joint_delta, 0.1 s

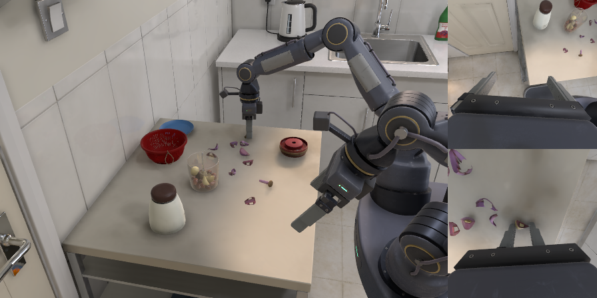R joints 20 39 3 73 -18 66 -20, 535 -378 895, -2 10 -100, 17 -98 -10, 30. L joints -35 -35 -15 116 -31 72 6, 310 282 1151, 53 -12 -84, -21 -98 0, 110. Torso joints 484. Base. Camera 315 846 1610, 21 -82 -53, -97 -23 -3

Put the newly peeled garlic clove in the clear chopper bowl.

R501500500501500499500497 B500500500
